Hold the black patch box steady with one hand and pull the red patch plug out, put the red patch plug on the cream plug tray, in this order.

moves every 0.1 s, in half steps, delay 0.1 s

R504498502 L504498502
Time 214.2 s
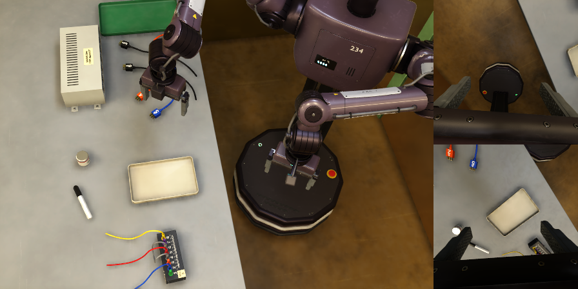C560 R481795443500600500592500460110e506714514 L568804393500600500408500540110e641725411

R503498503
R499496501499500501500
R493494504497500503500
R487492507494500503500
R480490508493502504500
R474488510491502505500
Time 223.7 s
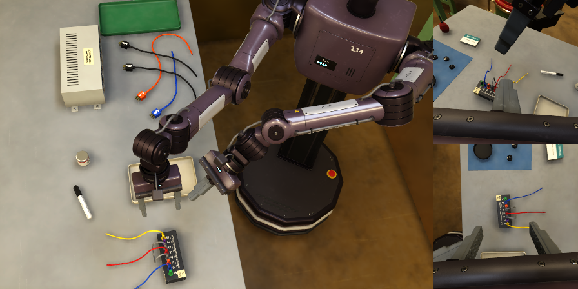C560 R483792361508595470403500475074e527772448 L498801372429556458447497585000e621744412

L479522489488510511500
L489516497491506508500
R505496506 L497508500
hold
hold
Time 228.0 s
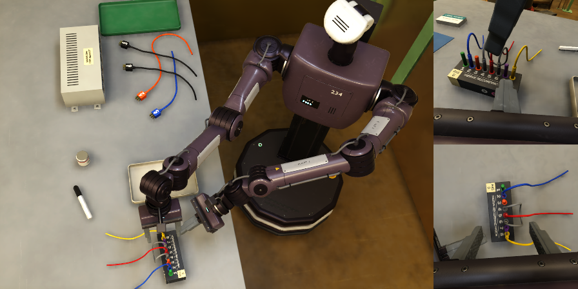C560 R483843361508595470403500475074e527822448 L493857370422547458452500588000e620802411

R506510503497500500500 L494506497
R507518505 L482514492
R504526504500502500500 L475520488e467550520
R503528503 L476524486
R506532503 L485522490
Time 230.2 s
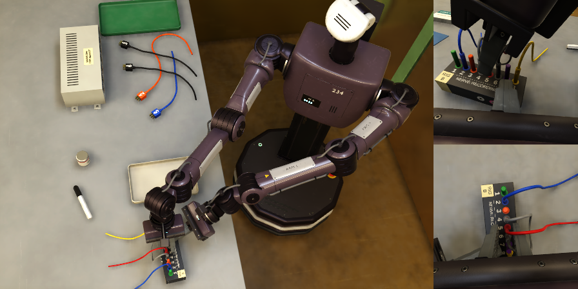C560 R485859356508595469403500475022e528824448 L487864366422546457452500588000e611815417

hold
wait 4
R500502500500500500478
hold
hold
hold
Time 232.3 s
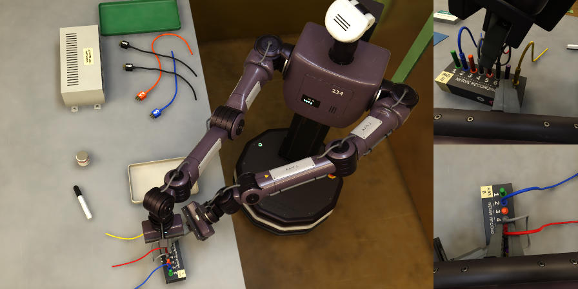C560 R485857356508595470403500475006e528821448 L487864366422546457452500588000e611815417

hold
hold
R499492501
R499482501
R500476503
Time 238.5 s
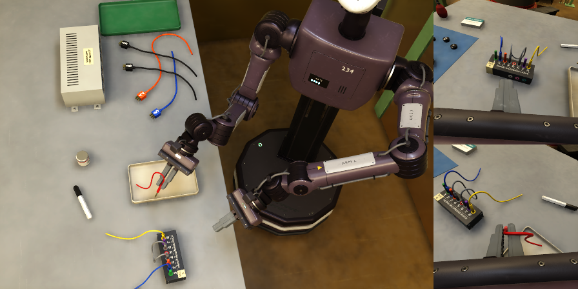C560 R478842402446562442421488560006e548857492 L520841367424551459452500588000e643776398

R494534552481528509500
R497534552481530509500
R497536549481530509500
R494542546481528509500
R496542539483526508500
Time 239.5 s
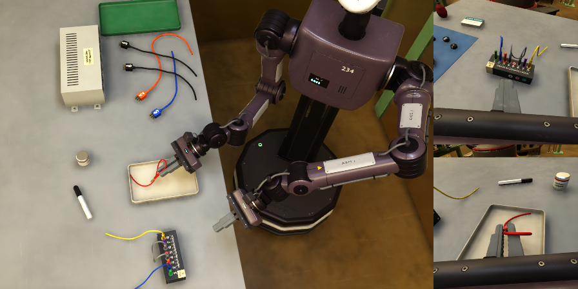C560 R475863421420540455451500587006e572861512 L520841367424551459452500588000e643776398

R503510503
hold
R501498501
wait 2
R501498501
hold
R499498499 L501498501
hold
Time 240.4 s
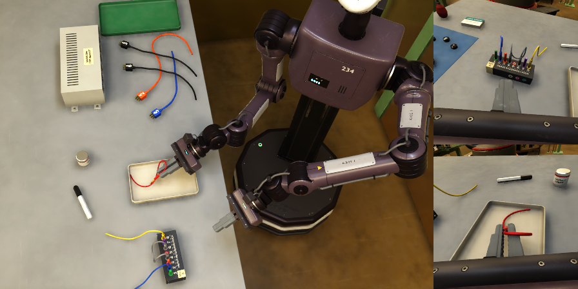C560 R475864421420540455451500587006e572861513 L520841367424551459452500588000e643776398

L501498501
hold
hold
R501498501500500500522
hold
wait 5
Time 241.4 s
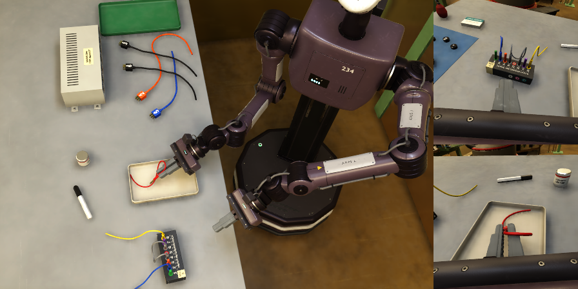C560 R474864421420540455451500587006e572861512 L519841367424551459452500588000e643776398

hold
hold
hold
R506496503 L501498501500500500530
R517492509
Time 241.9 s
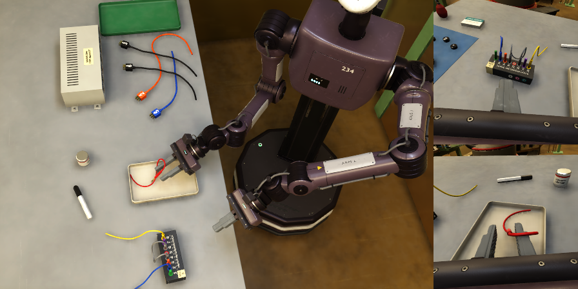C560 R475864421420540455451500587028e572861512 L519841367425551459452500588000e643776399

R530484518500500500497
R548470529e515498527
R562456535500500500496e511496533
R562442535e503498524
R551436529e500500503
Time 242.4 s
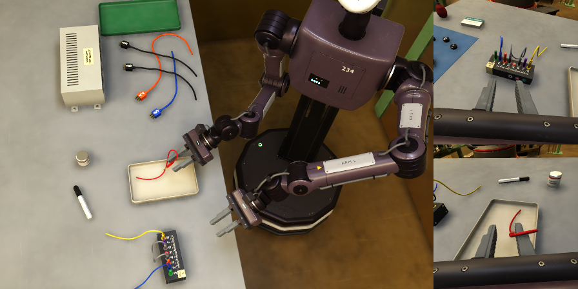C560 R488855429420540455451501587024e576860520 L519840367424551459452500588030e643776399

R533444518e498502483
R517456509e490504477
R507476505e487504483
Re493502490
R501496501
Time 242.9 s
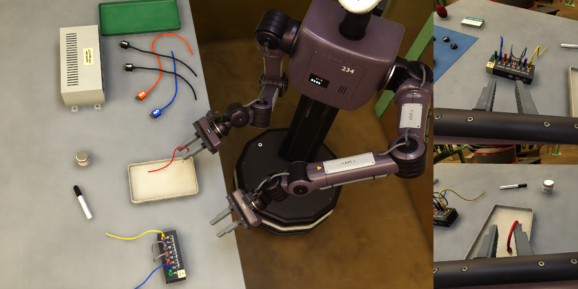C560 R492846431420540455451500587024e575861518 L519841367425551459452500588030e643776399

hold
hold
hold
hold
hold
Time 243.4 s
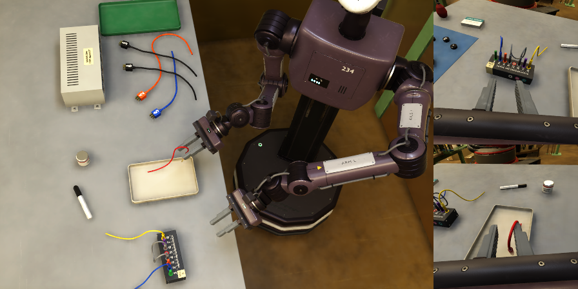C560 R492845431420540455451500587024e575861517 L519841367424551459452500588030e643776399

hold
R499500496
R496502490
R489504483
R485508478
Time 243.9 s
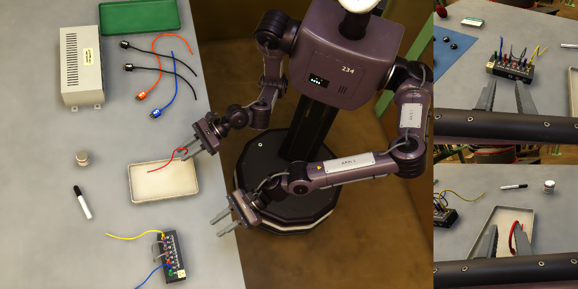C560 R491846429420540455451500587024e574861515 L519841367424551459452500588030e643776399

R481514474
R477520472
R474524475
R474526481501498499500
R479526486507496490500e475500479
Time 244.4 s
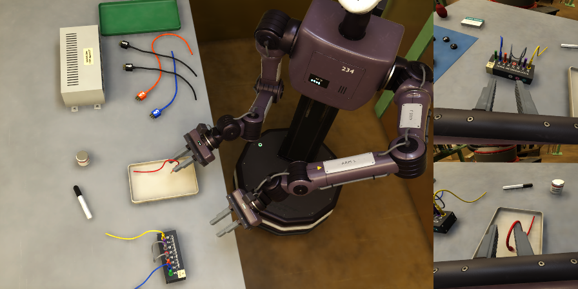C560 R484853421421541455451500587024e570862512 L519841367425551459452500588030e643776399

R482524492512496481500e473498459
R483524497517496474500e471496445
R485524498519494471500
R484522501519492471500
R486522502518492472500
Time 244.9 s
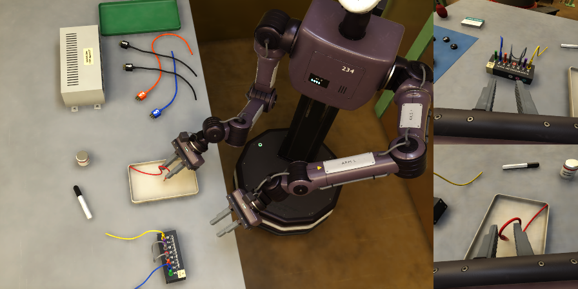C560 R478860420435565460446499584024e561860498 L519841367425551459452500588030e643776399

R486518502515494475500
R490512498512494478500e403482486
R492514500514494479500e362476530
R486522508516496477500e364468539
R485524511517496474500e409468519 L503498503
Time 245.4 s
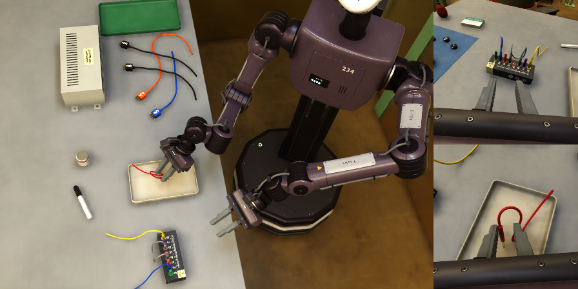C560 R474865420453582467441499581024e533854499 L519841367425551459452500588030e643776399

R493518507515496478500e456480500
R501512504510496485500
R503504503506498492500
hold
hold
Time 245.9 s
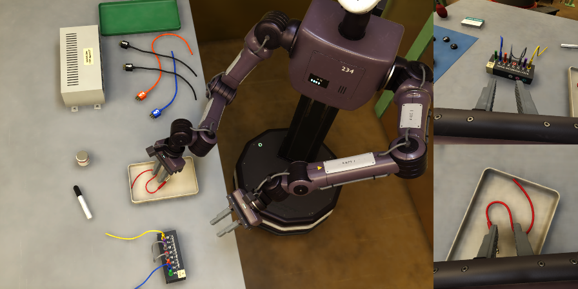C560 R473868421465590473440500580024e525851499 L520841367425551459452500588030e643776398

R503496503
R504484502
R506466503499500501504e484492506
R507444505e475488515
R511430509500500500512e461478514
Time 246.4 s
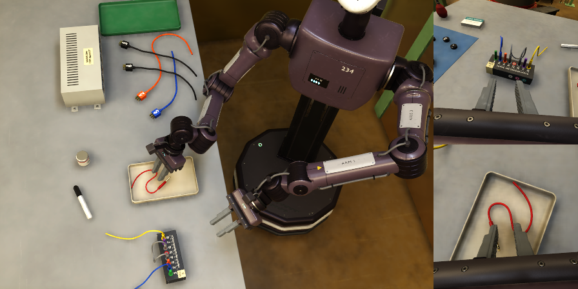C560 R473862421464589473440500580024e521849502 L519841367425551459452500588030e643776398

R517424512
R519428515500500500506
R521444514
R518460511e497498500
R510478507e513510493
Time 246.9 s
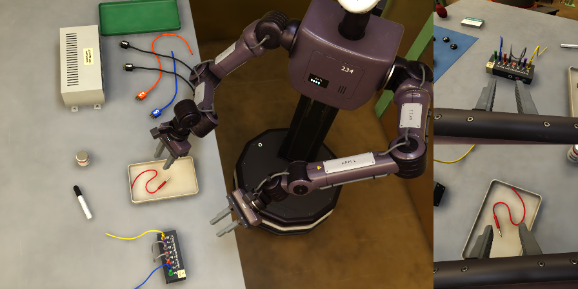C560 R478846424464589473440500580040e512842507 L519841367425551459452500588030e643776398

R506492503
hold
hold
hold
hold
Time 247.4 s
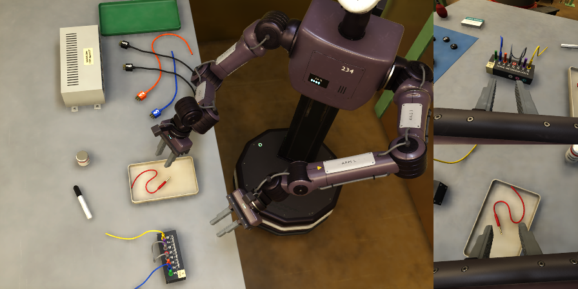C560 R478845424465590473440500580040e512843506 L519841367425551459452500588030e643776398

hold
hold
hold
hold
hold
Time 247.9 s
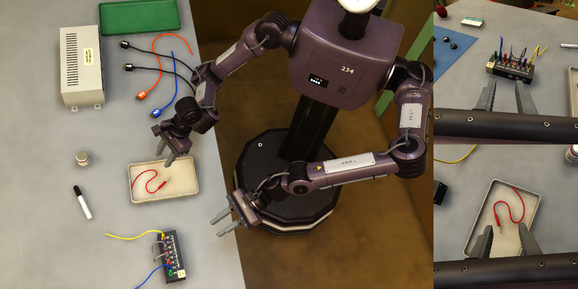C560 R478845424465590473440500580040e512843506 L519841367425551459452500588030e643776398

done
